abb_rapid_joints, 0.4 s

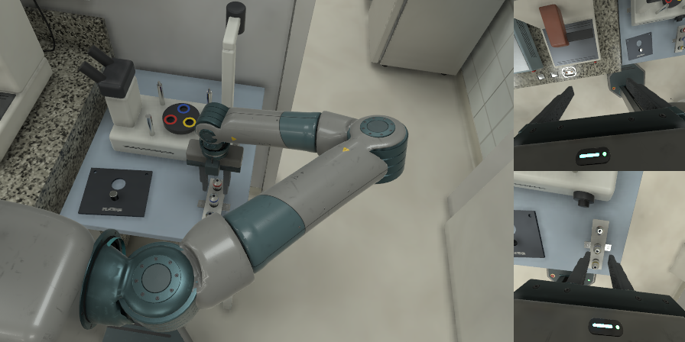R joints 96 50 -113 130 -99 73 -100, 456 -237 112, -1 0 -100, 1 -100 0, 43. L joints -1 129 29 119 137 -91 40, 378 361 511, 0 0 -100, 0 -100 0, 128. Torso joints 722. Base. Camera -90 -351 1032, 56 1 -83, 14 -99 8
T_ROB_R: MoveAbsJ [95.7,49.8,-113.2,129.6,-99.2,73.3,-100.0], vmax, fine, tool0;
T_ROB_R: g_MoveTo 43.2;
T_ROB_L: MoveAbsJ [-0.8,129.3,29.4,118.7,137.1,-91.0,40.2], vmax, fine, tool0;
T_ROB_L: g_MoveTo 128.0;
Set_torso [722.0];
Set_base [0.0,0.0,0.0];

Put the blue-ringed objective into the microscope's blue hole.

T_ROB_R: MoveAbsJ [93.5,48.6,-113.6,128.5,-101.6,72.3,-99.2], vmax, fine, tool0;
